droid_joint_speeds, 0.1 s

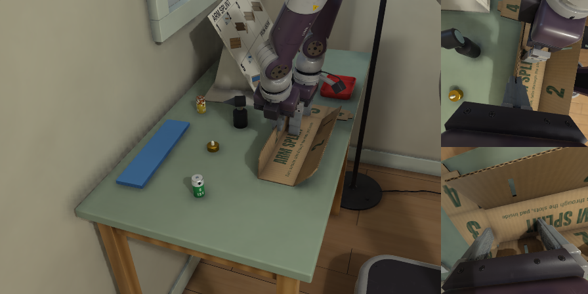R joints -15 51 15 99 -9 11 28, 452 -94 15, 8 -1 -100, 9 100 0, 93. L joints -11 49 14 91 51 28 52, 485 21 68, 4 -38 -92, -100 6 -6, 2. Torso joints 713. Base. Camera 282 862 620, 32 -75 -58, -93 -35 -6

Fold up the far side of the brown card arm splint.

[0.00, -0.21, -0.01, 0.14, 0.09, 0.08, -0.09, 0.00, 0.00, -0.02, 0.01, 0.02, 0.02, -0.01, -0.03, 1.00, 0.001, 0.000, 0.000, 0.00]
